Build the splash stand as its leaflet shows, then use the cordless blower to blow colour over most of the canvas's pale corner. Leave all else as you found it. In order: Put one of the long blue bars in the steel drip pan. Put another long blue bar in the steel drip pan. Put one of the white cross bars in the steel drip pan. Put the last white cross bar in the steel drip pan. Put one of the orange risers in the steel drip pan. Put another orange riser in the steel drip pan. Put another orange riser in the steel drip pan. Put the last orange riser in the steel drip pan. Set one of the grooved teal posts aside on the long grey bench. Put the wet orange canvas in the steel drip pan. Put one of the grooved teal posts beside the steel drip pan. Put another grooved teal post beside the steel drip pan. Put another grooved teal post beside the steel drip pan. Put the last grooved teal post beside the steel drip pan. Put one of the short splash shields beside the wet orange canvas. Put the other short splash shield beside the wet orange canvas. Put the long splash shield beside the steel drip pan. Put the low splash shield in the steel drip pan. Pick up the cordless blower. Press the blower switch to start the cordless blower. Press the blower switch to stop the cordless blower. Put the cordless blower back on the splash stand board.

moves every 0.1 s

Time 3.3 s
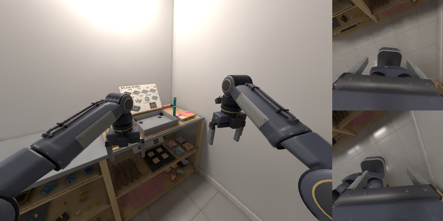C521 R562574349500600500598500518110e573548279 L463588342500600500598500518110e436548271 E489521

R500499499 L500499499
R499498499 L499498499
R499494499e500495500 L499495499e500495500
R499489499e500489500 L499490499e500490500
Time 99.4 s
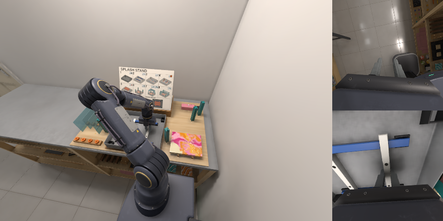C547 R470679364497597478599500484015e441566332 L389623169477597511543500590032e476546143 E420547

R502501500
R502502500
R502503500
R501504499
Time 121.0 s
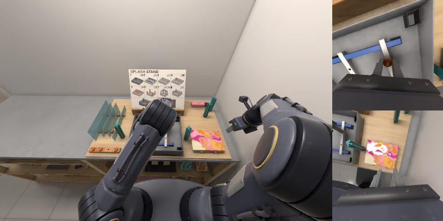C547 R584623330494597525597500525032e542534260 L502674370500600500592500461025e496569306 E500547

L500501500e500502501
L499500501e500502502
L498500500e499501501
L497500498e499499500
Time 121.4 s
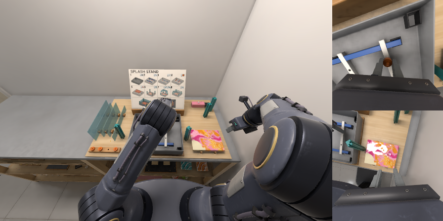C547 R584623330494597525597500525032e542534260 L502674370500600500592500461025e496569307 E500547

L498500497e500499499
L499500497e501499499
L501500497e501500499
Le501501500
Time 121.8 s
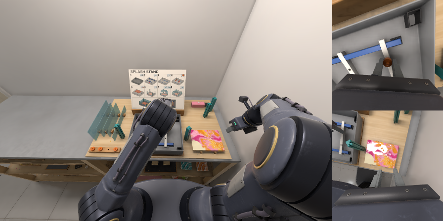C547 R584623330494597525597500525032e542534260 L502674370500600501592500461025e496569306 E500547

L502501498
L501501500
L500501500500500500500
L499501501
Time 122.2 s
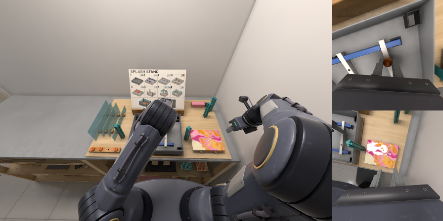C547 R584623330494597525597500525032e542534260 L502675370500600500592500461025e496570307 E500547

L499501499
L499501498
hold
hold
hold
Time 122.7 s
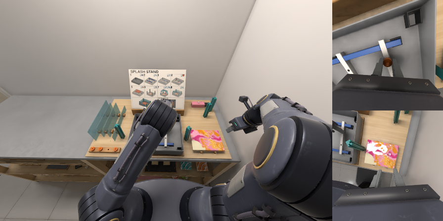C547 R584623330494597525597500525032e542534260 L502675370500600501592500461025e496570307 E500547

L499504499
L499508499
L499507499
hold
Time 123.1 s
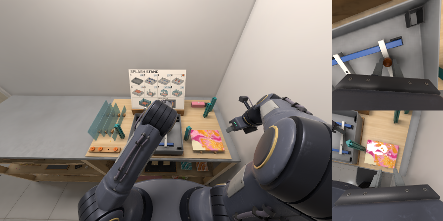C547 R584623330494597525597500525032e542534260 L502677370500600501592500461025e497571308 E500547

hold
L499501499500500500512
hold
hold
hold
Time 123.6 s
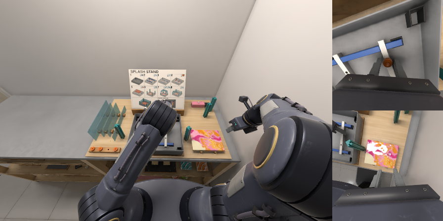C547 R584623330494597525597500525032e542534260 L502678370500600500592500461037e497571308 E500547

hold
hold
L499492498
L499481498
L492472495500499500500
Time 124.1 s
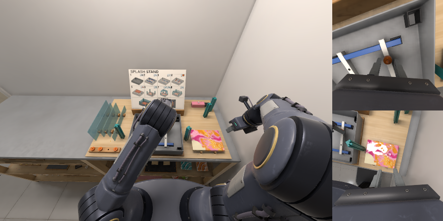C547 R584623330494597525597500525032e542534260 L502674370500600500592500461037e496569306 E500547

L479469489500497500500
L465474482500496500500
L458486478500495500500
L453494476500494500506e481480490
